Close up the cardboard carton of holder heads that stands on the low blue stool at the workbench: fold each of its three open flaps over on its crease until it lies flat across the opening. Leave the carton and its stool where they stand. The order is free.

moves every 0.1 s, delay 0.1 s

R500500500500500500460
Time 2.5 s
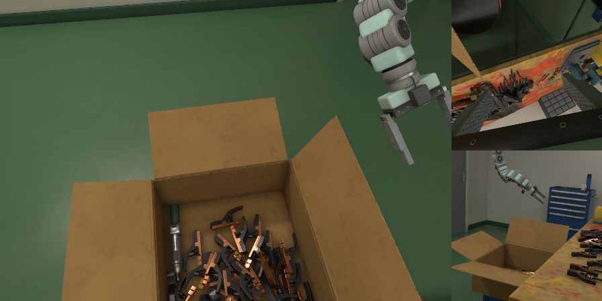C555 R612650356546559433589473537110e608610452

R498501504500498502460
R494503510501496506460
R490506516502493510460
R488507521503491513460
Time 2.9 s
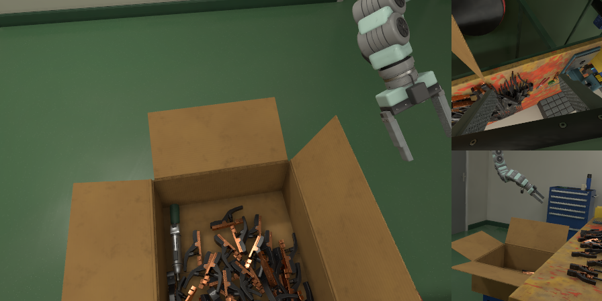C555 R610651359545562436589477540095e607610452

R485507524503490515460
R486508525503489515460
R486509525503489515460
R486507524502489516460
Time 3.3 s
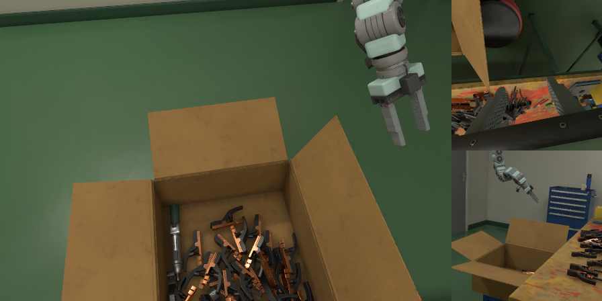C555 R605654368540572444586492551063e604609456

R487508524503489516460e490499514
R489509525503489515460
R488508525503489515464
R489508526503489515500
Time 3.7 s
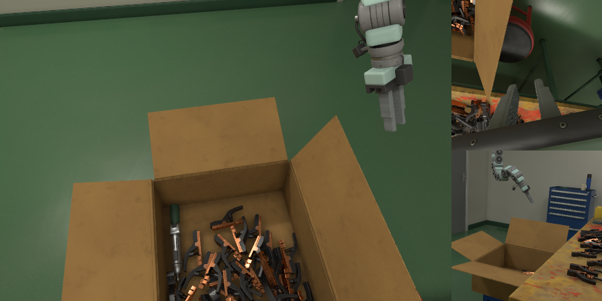C555 R599657379529583453575510565023e600609462

R489508526503490515500
R489507525503490515500
R490506524503489515500
R490507524503489515500e493497519
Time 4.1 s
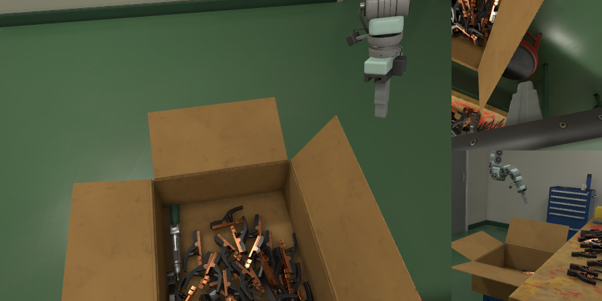C555 R594660390516590460561523576000e599609469

R491508526503490515500e493497521
R491507525503490516500
R492506524503489516500
R492506525503489515500
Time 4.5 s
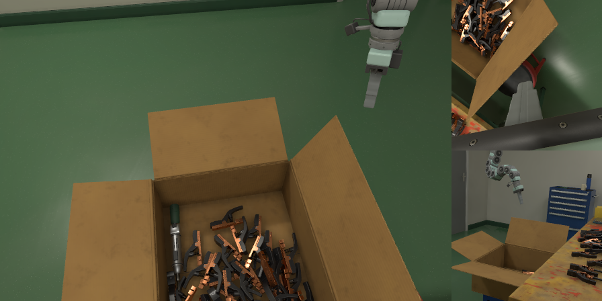C555 R591663401501594466542531585000e597607478

R493507526503490515500
R494506524503490515500
R495505523503489515500
R495506524503489515500
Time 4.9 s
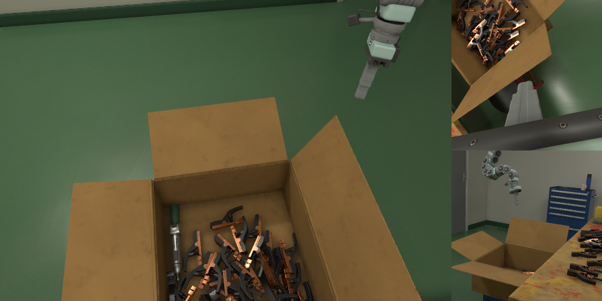C555 R588666411485594469521534592000e596606487

R495506524503490515500e492492520
R495506524503490515500
R496505524503489516500
R497504523503489516500
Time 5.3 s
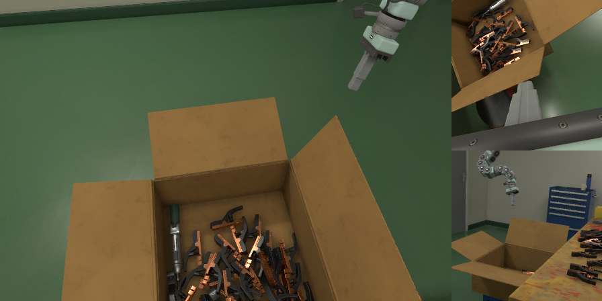C555 R586668421469590469499532595000e593603496

R498505524503490515500
R498504523503490515500
R499505523503490515500
R500504521503490514500e485493492
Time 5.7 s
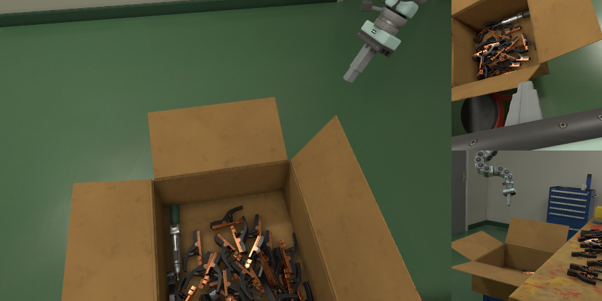C555 R585670432454583467477525594000e590600501

R501503518502490513500e484492483
R500503516502492512500
R500502510502495508500
hold
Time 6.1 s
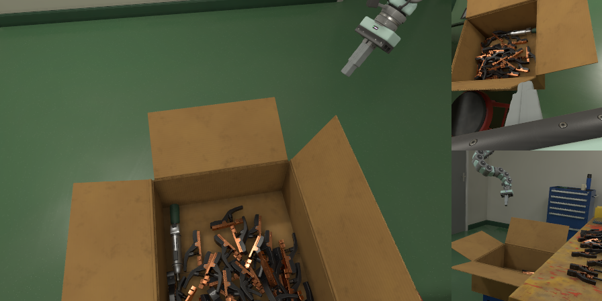C555 R586671439445574462461518590000e584598496

hold
hold
hold
B501497503
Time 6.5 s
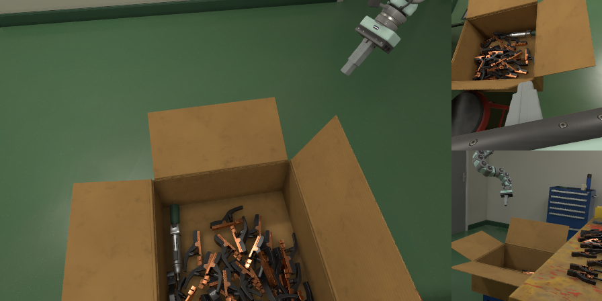C555 R586671439444574462460516590000e583598494

B504492509
B507486515
B509481521
B511475527
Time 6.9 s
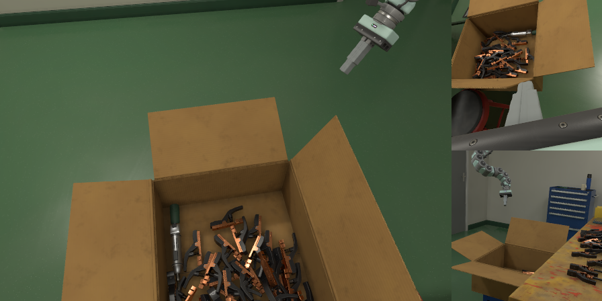C555 R585671441445574461458516589000e582598496

B514470533
B517465538
B520461544
B522457549
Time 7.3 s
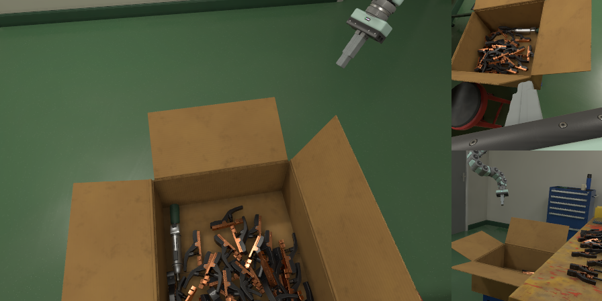C555 R584671448450574455448516584000e575598501

B524453553
B525449556
B527446560
B529443564
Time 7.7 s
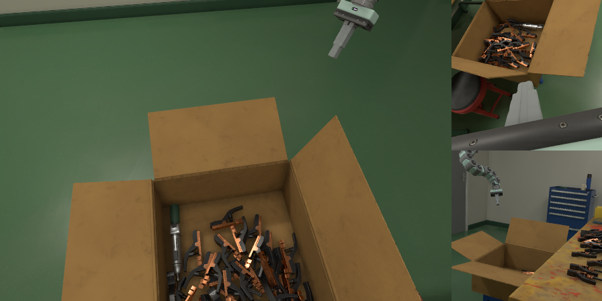C555 R579671458458574448435516574000e563598509

B531441566
B532439568
B533438570
B533437572
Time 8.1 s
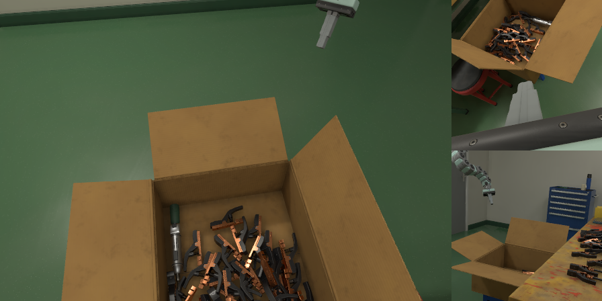C555 R572671470470574440421516559000e545598516

B533436572
B534436572
B534437571
B533438570
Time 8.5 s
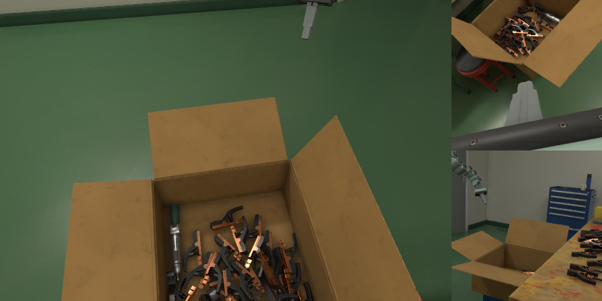C555 R563672479482574435411516543000e525598519

B531439569
B530440567
B530443564
B528446560
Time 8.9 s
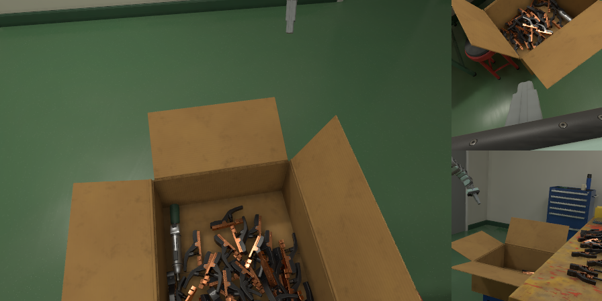C555 R550671487498574433403516521000e506598518

B526449557
B524452553
B522456549
B520461544
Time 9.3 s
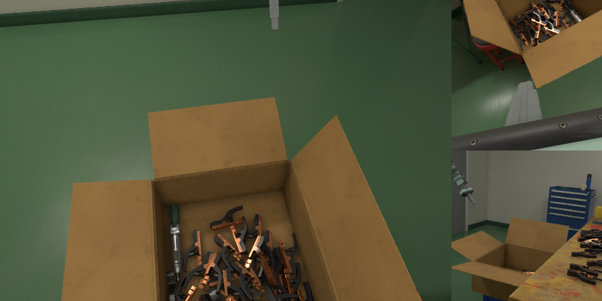C555 R540671491508574433401516506000e490598513

B517465539
B514470534
B512475528
B510480522
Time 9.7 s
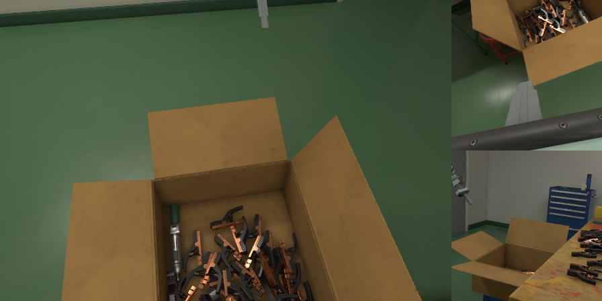C555 R531672493517574435402516492000e480598509

B507485516
B504491510
hold
hold
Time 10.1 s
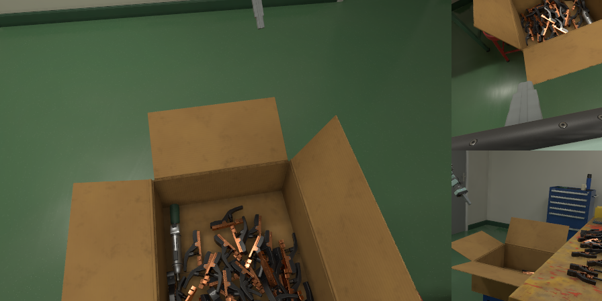C555 R529671493520574436402516488000e476598506

hold
hold
hold
R500501500
R500504500e500504500
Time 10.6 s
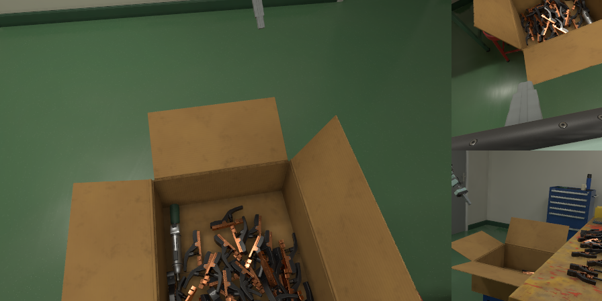C555 R529672493520574436402516488000e476598506

R500508500e500508500
R500512500e499512500
R500516500e499517501
R500520500e501518499
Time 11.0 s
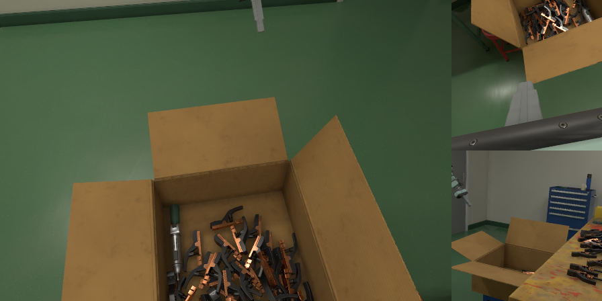C555 R529676493520574436402516488000e476601506

R500523500e503520498
R500527501e503525499
R500523501e501522500
R500517500e500517500
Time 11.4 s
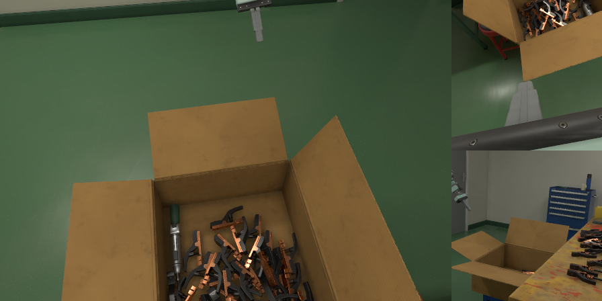C555 R529686493520574436402516488000e477610506

R500516501e499516500
R500520500e500520500
R500520500e500521500
R500520500e500521500
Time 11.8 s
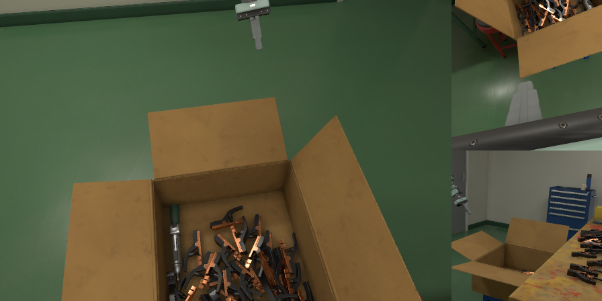C555 R529694493520574436402516488000e477618506

R500522500e499522500
R500523500e499524500
R500523500e499524500
R500523500e500524500
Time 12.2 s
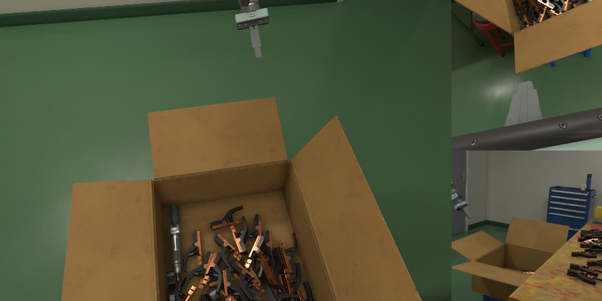C555 R529703493520574436402516488000e477628506

R500524500e500524500
R500524500e500524500
R500524500e499523500
R500522500e500522500
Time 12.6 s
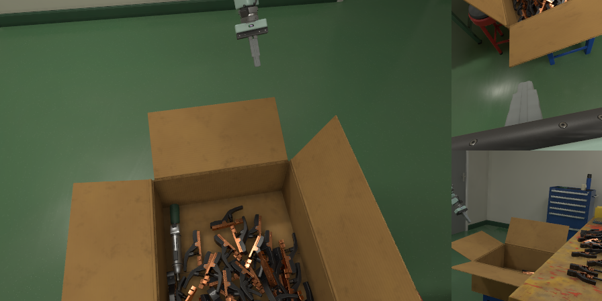C555 R529713493520574436402516488000e477638506

R500521500e500521500
R500520500e500521500
R500523500e500522500
R500520500e500520500
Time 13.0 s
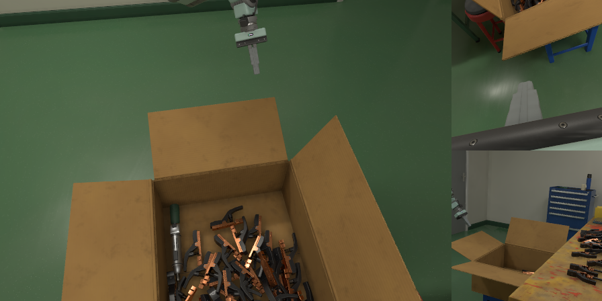C555 R529722493520574436402516488000e477647506

R500519500e500519500
R500520501e500520500
R500522500e500522500
R500521500e500521500
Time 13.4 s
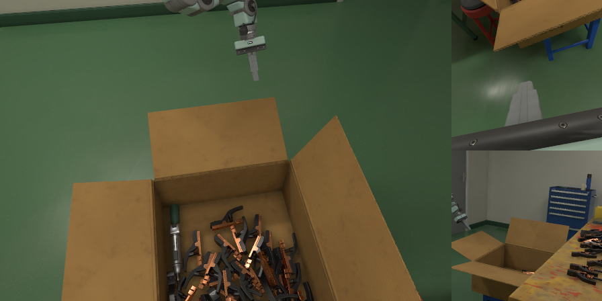C555 R529731493520574436402516488000e477655506

R500519500e499520500
R500520500e499521500
R500523500e499523500
R500522500e499523501
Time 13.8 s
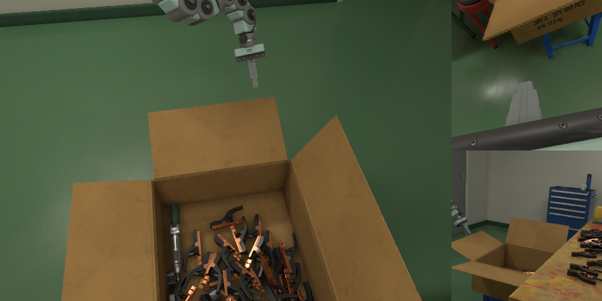C555 R529740493520574436402516488000e477664506

R500518500e499519501
R499514500e498514500
R500510500e498512501
R500505500
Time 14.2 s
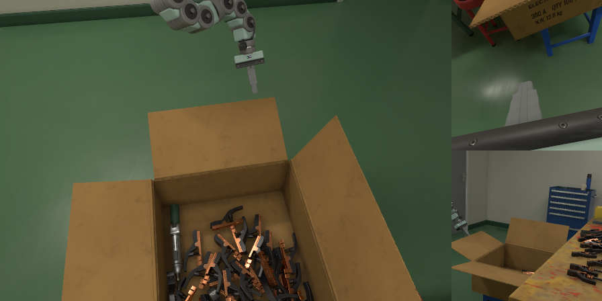C555 R529747493520574436402516488000e476672506

hold
hold
R502501487499500502500
R505501474499500504500
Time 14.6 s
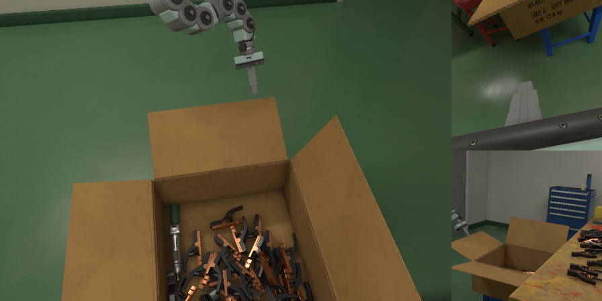C555 R529747492520574436402515488000e476674506

R508500461498499506500e496498497
R510498453497498507500e496500497
R512493449498497507500e496502499
R510485449498498507500e497502502
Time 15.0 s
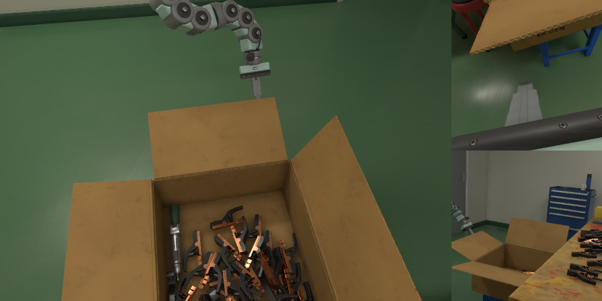C555 R532747475513574434401506486000e474674505

R509474454497498505500e498499503
R507465459497499504500e500495502
R505460461497499503500e504496501
R506459460497500503500e508492494
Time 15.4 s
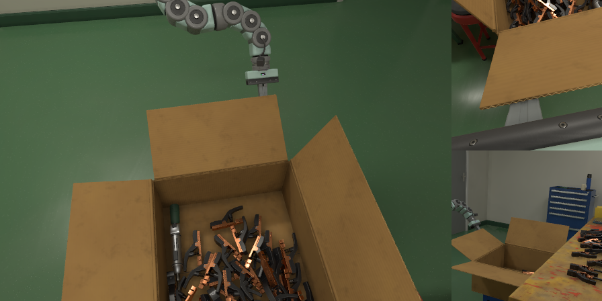C555 R535736457509573432401498485000e474673506

R506461459497500503500
R506465456497500503500
R505471452497500504500e514491478
R505476450497500504500e516496479
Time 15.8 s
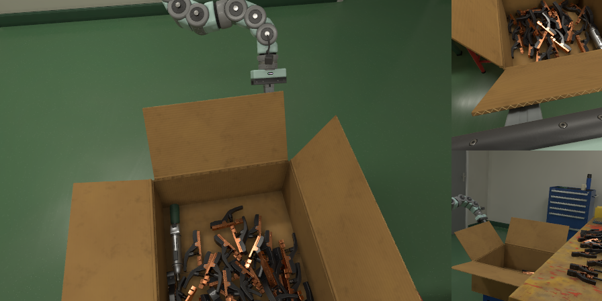C555 R537720439505571430401492485000e478669501

R506483448497499503500
R506491448497499503500
R504499446497500503500
R505505447497500503500
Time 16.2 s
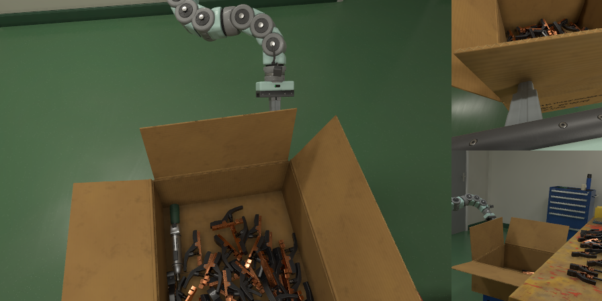C555 R539715417502569428402487484000e485667491

R504512449
R503519451498499502500
R501528455498499502500
R501534460498500501500
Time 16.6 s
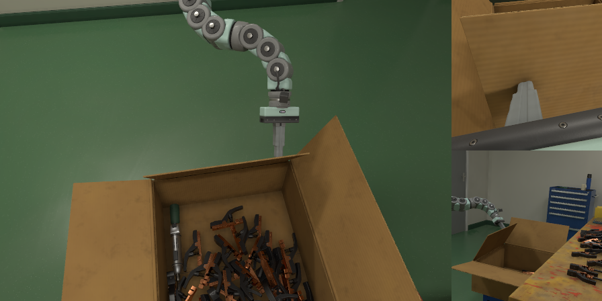C555 R540721396499568426403483485000e493667481

R499539468498500501500
R497540476
R497537485
R496532492500500501500
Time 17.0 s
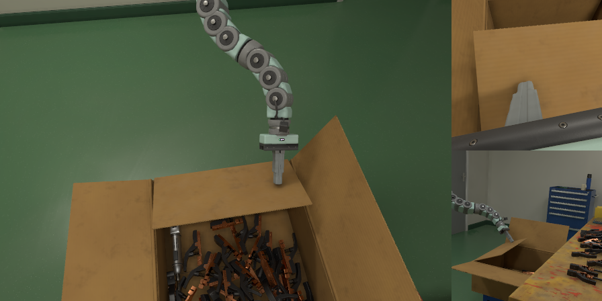C555 R540737382499567425403481485000e504674478

R497523496
R498516498
hold
R499503501
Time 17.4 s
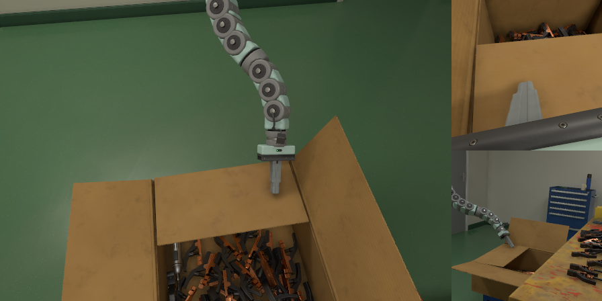C555 R539745381498567425403481485000e510677479

hold
hold
R501500500
hold
hold
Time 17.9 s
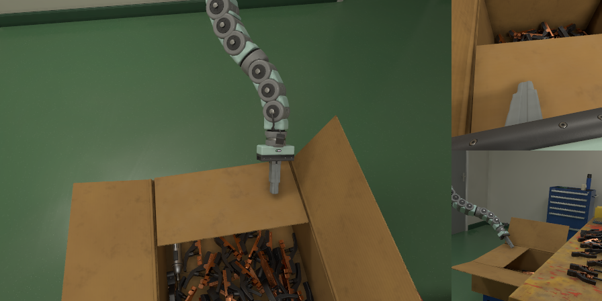C555 R538746381498567425403481485000e510678479

R501500500
hold
hold
R500501500
R500503500
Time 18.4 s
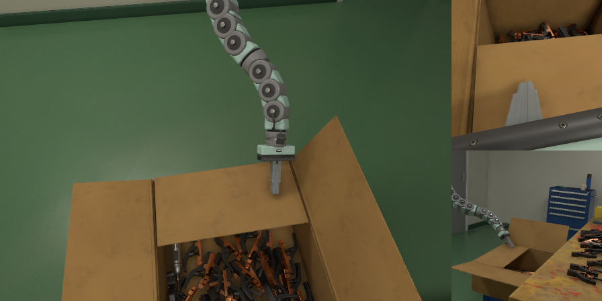C555 R539746381498567425403481485000e511677479

R500504500
R500504500
R500505500
R500505500
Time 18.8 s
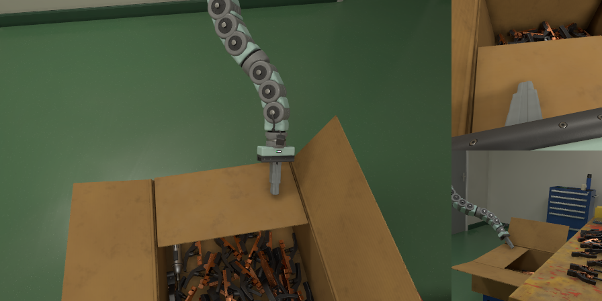C555 R539747381498566425403481485000e511678479

R499500501
hold
hold
hold
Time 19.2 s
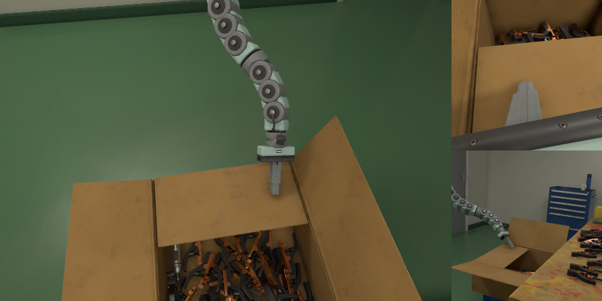C555 R539747381498566425403481485000e511678479

R500500500
hold
R500495504
R501485511
R504479523500499499500
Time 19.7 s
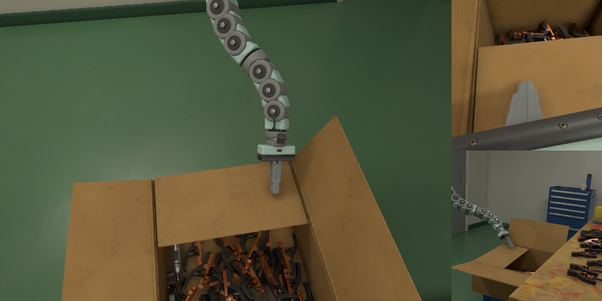C555 R539745382498567425403481485000e511678479

R507480536501500498500e470495511
R510482546502500497500e474495513
R513485551502500496500e479498517
R515488552502500496500e484500520
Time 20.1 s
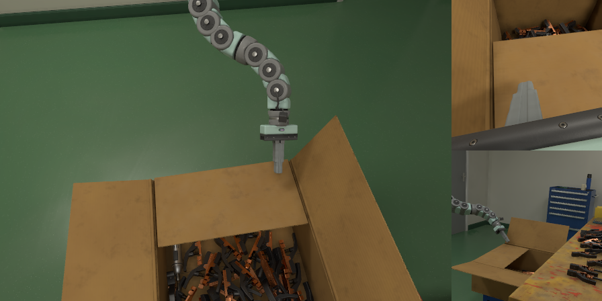C555 R542737398501568426403484484000e499676484

R518488551502500495500e490501520
R523487548502500493500e496502519
R530486542502500491500e504502517
R538484533501500491500e515502514
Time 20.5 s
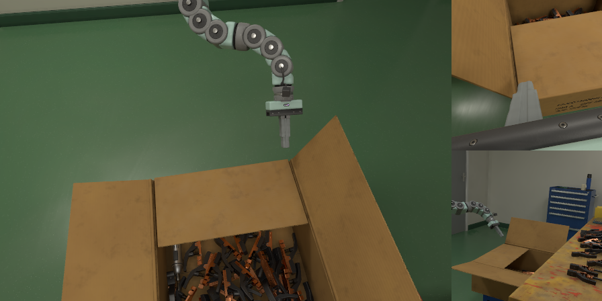C555 R551731419507569428402493484000e494677492

R546484522501500490500e525502509
R552484514501500490500e532500505
R553484508501500491500e536498502
R549486501501500493500
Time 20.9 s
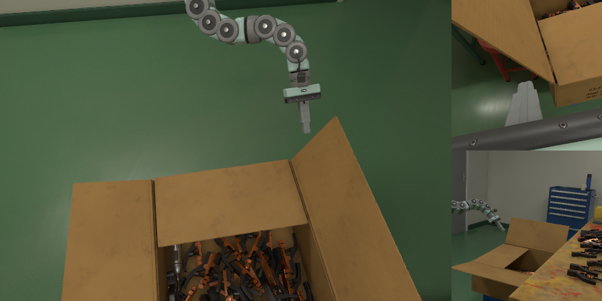C555 R570725427516568429402507484000e503677496

R542490493500500495500
R531493481499500497500
R520497471499500500500
R505494469498500502500
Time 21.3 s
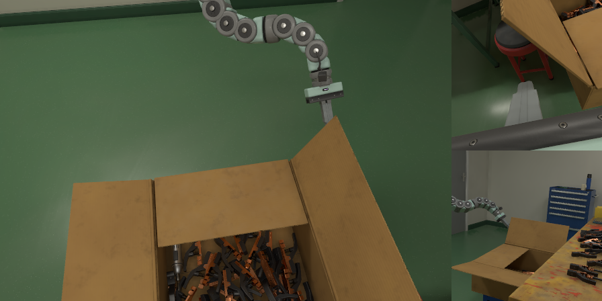C555 R586721422520567429402513485000e518676495

R491487475498500503500
R475481483498500504500
R464474488499500506500e473484484
R456473492499499508500e466483485
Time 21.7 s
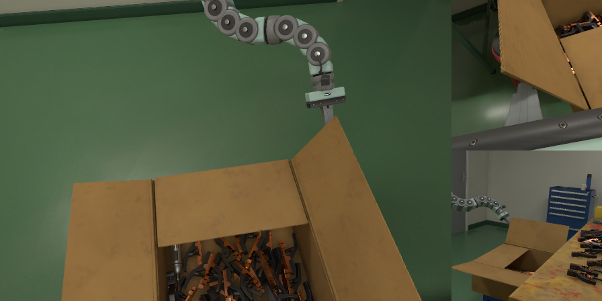C555 R581715413516566427401508485000e520672489

R450478492499499509500e464485488
R446487491499500509500e464490492
R446495489499501509500e464491493
R445504489500501510500
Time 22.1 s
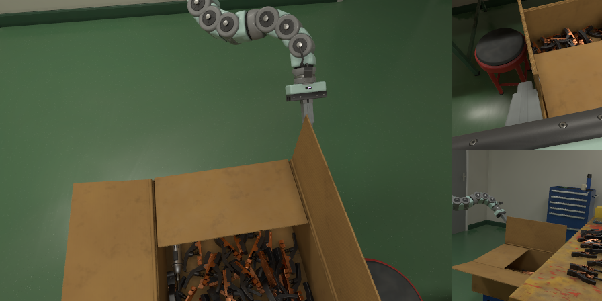C555 R560706410509567426401496483000e505666485

R445512489500501509500
R448519489500500507500
R452525490500500506500
R457531490501500505500
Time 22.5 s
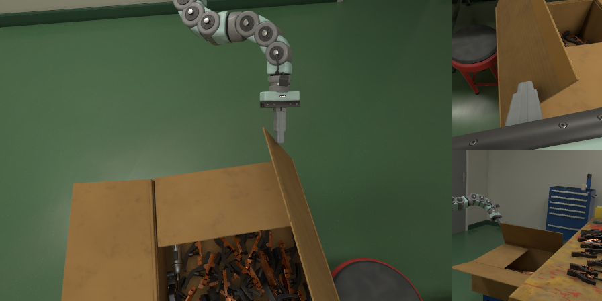C555 R538713405501568427403484484000e490666484

R462538492501501503500e478511505
R468543493500501502500e483514506
R478544494500500501500
R486542496501500501500
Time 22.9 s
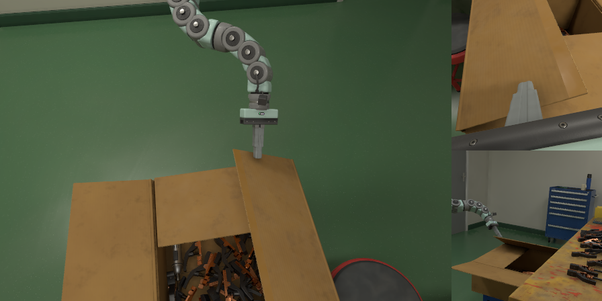C555 R523729402498568427403480484000e480670486

R493536498
R497528499
R499521499
R500513500
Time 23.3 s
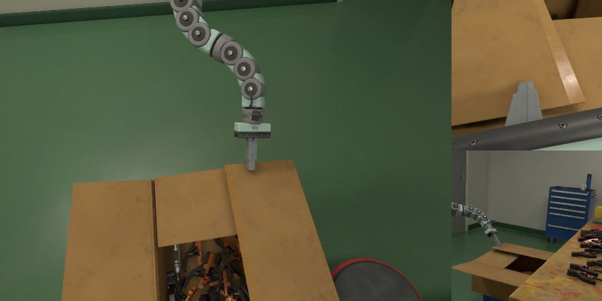C555 R520743400497569427403480484000e481678489

R500507501
R500504501
R500502500
hold
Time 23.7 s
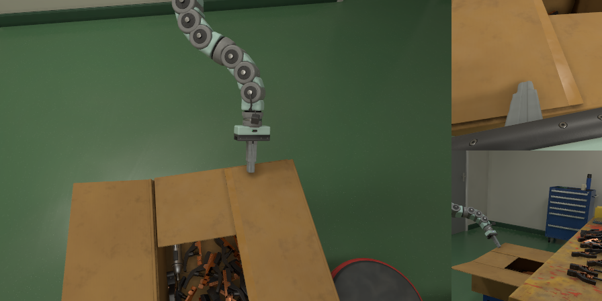C555 R520745400497569428403480484000e482680489

hold
R496490503
R490481505
R475482506
R461488505
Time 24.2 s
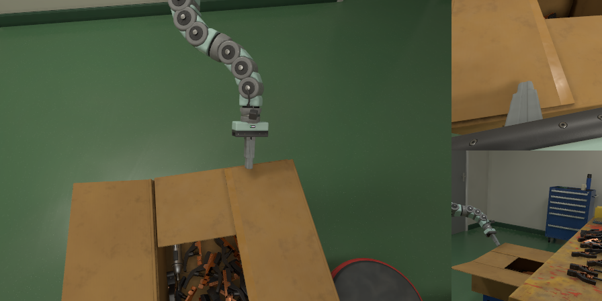C555 R517740402497569428403480484000e479678490

R450494505501500500500
R445498504e461496517
R442501503e463501521
R445500503500501500500e467501523
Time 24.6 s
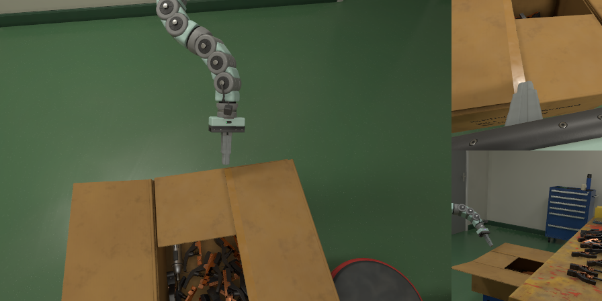C555 R499738404497570428403479484000e463673494

R444500503e470501523
R445500502e473502524
R444501503e473500522
R444501502e475499520
